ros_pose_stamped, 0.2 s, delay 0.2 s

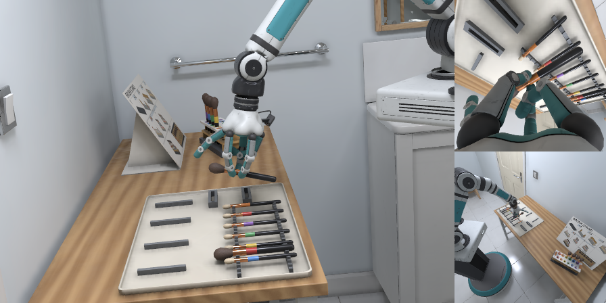R 388 480 122, 11 18 -98, -61 79 8, 17, tips 0 -10 148, -20 7 93, 11 17 150, -11 17 150, -110 -36 130. Base. Camera -679 1520 571, 70 -66 -26, -70 -71 -10
pose: {position: {x: 0.3882, y: 0.4804, z: 0.1218}, orientation: {x: -0.318, y: 0.942, z: 0.068, w: 0.081}}
gripper: {position: 0.0169}
thumb: {thumb_x: 0.0000, thumb_y: -0.0097, thumb_z: 0.1484}
index: {index_x: -0.0197, index_y: 0.0066, index_z: 0.0935}
middle: {middle_x: 0.0108, middle_y: 0.0168, middle_z: 0.1503}
ring: {ring_x: -0.0108, ring_y: 0.0167, ring_z: 0.1502}
little: {little_x: -0.1100, little_y: -0.0362, little_z: 0.1302}
base: {forward: 0.0000, left: 0.0000, turn_left: 0.000}

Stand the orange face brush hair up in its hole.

pose: {position: {x: 0.4649, y: 0.4104, z: 0.1543}, orientation: {x: -0.254, y: 0.944, z: 0.106, w: 0.184}}
gripper: {position: 0.0019}
thumb: {thumb_x: 0.0000, thumb_y: -0.0008, thumb_z: 0.1438}
index: {index_x: -0.0197, index_y: 0.0066, index_z: 0.0932}
middle: {middle_x: 0.0101, middle_y: 0.0119, middle_z: 0.1482}
ring: {ring_x: -0.0104, ring_y: 0.0112, ring_z: 0.1484}
little: {little_x: -0.1114, little_y: -0.0367, little_z: 0.1288}
base: {forward: 0.0002, left: 0.0001, turn_left: 0.000}
